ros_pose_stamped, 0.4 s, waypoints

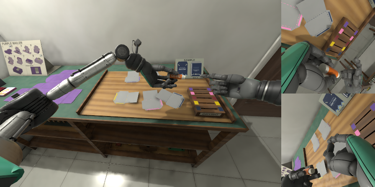R 560 -95 970, -1 100 1, 84 1 -54, 0, tips 33 78 95, 29 110 121, 5 40 64, -10 38 59, -22 37 55. L 559 20 971, 0 -100 0, -25 0 97, 12, tips 15 -31 124, 21 -59 126, 4 -58 125, -12 -73 127, -18 -37 100. Base. Head 18 29. Camera 190 28 1204, 69 27 -67, 30 -95 -7
right_pose: {position: {x: 0.5603, y: -0.0949, z: 0.9700}, orientation: {x: -0.617, y: -0.341, z: -0.339, w: 0.623}}
right_gripper: {position: 0.0000}
right_thumb: {thumb_x: 0.0326, thumb_y: 0.0778, thumb_z: 0.0945}
right_index: {index_x: 0.0290, index_y: 0.1099, index_z: 0.1213}
right_middle: {middle_x: 0.0052, middle_y: 0.0401, middle_z: 0.0640}
right_ring: {ring_x: -0.0096, ring_y: 0.0379, ring_z: 0.0588}
right_little: {little_x: -0.0217, little_y: 0.0372, little_z: 0.0549}
left_pose: {position: {x: 0.5593, y: 0.0198, z: 0.9710}, orientation: {x: 0.700, y: -0.090, z: 0.088, w: 0.703}}
left_gripper: {position: 0.0119}
left_thumb: {thumb_x: 0.0153, thumb_y: -0.0313, thumb_z: 0.1239}
left_index: {index_x: 0.0214, index_y: -0.0589, index_z: 0.1264}
left_middle: {middle_x: 0.0043, middle_y: -0.0576, middle_z: 0.1252}
left_ring: {ring_x: -0.0115, ring_y: -0.0735, ring_z: 0.1270}
left_little: {little_x: -0.0182, little_y: -0.0368, little_z: 0.1000}
base: {forward: 0.0000, left: 0.0000, turn_left: 0.000}
head: {pan: 0.315, tilt: 0.511}

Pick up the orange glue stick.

right_pose: {position: {x: 0.5602, y: -0.0941, z: 0.9700}, orientation: {x: -0.616, y: -0.345, z: -0.339, w: 0.622}}
right_thumb: {thumb_x: 0.0325, thumb_y: 0.0777, thumb_z: 0.0947}
right_index: {index_x: 0.0289, index_y: 0.1103, index_z: 0.1210}
right_middle: {middle_x: 0.0052, middle_y: 0.0397, middle_z: 0.0640}
right_ring: {ring_x: -0.0097, ring_y: 0.0380, ring_z: 0.0587}
right_little: {little_x: -0.0221, little_y: 0.0368, little_z: 0.0555}
left_pose: {position: {x: 0.5471, y: 0.0351, z: 0.9672}, orientation: {x: 0.699, y: -0.140, z: 0.072, w: 0.698}}
left_gripper: {position: 0.0000}
left_thumb: {thumb_x: 0.0169, thumb_y: -0.0438, thumb_z: 0.1205}
left_index: {index_x: 0.0206, index_y: -0.0507, index_z: 0.1239}
left_middle: {middle_x: 0.0041, middle_y: -0.0529, middle_z: 0.1233}
left_ring: {ring_x: -0.0125, ring_y: -0.0925, ring_z: 0.1270}
left_little: {little_x: -0.0142, little_y: -0.0308, little_z: 0.0930}
base: {forward: 0.0000, left: 0.0003, turn_left: 0.000}
